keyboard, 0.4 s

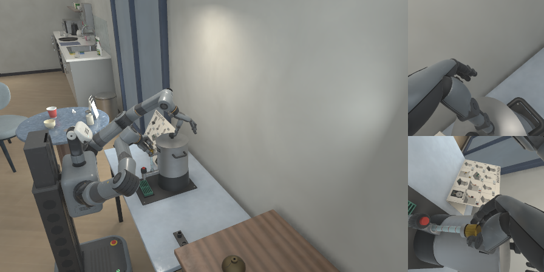R -294 844 1405, 56 82 9, -17 0 99, 22, tips 17 27 123, 25 66 125, 6 65 124, -13 42 57. L -92 736 1439, 0 100 0, -93 0 -38, 96, tips 17 13 122, 29 -106 123, 6 -107 125, -18 -107 121. Base. Camera 1115, 1 46 89, 100 -2 0

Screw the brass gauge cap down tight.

R> w1 e20 thumb -2 -14 3 index 0 7 1 middle 0 6 2
